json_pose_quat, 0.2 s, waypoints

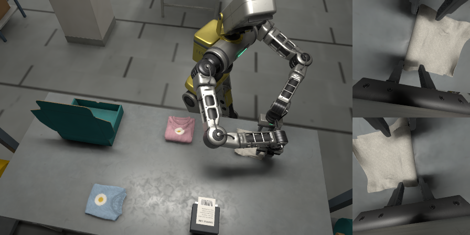R 449 -197 45, -10 6 -99, 86 50 -6, 40. L 391 -88 45, 1 -12 -99, -86 -50 5, 40. Base. Camera 462 -881 1207, -35 41 -84, 76 66 0
{"right": {"position": [0.449, -0.197, 0.045], "rotation": [0.059, -0.499, -0.865, -0.001], "gripper": 0.040}, "left": {"position": [0.391, -0.088, 0.045], "rotation": [0.049, 0.866, -0.496, 0.032], "gripper": 0.040}, "base": [0.000, 0.000, 0.000]}

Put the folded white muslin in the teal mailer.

{"right": {"position": [0.453, -0.198, 0.041], "rotation": [0.058, -0.497, -0.866, -0.002]}, "left": {"position": [0.394, -0.092, 0.042], "rotation": [0.050, 0.867, -0.494, 0.034]}}
